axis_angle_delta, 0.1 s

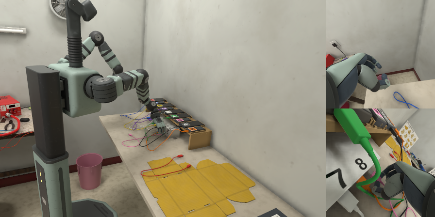R 496 -216 22, 5 -9 -99, -29 -96 7, 5, tips 15 26 91, 15 50 92, 6 38 52, -8 37 47. L 526 257 204, 50 0 -87, 0 -100 0, 11, tips 15 -23 90, 15 -56 92, 5 -37 62, -9 -34 55. Base. Camera -462 -1015 647, 72 61 -33, 66 -75 8

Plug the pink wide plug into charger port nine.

right position: 0.2 -0.2 0.0; rotation: 0.23 -0.03 -0.97 2.1; gripper: 0.0; thumb: 0.0 0.9 -0.4; index: 0.2 -0.8 -0.5; middle: 0.0 0.0 0.0; ring: 0.0 0.0 -0.1
left position: 0.0 0.0 0.0; rotation: -0.05 -1.00 0.01 0.1; gripper: 1.1; thumb: 0.0 0.0 0.0; middle: 0.0 0.0 0.0; ring: 0.0 0.0 0.0
base: 0.0 0.0 0.0
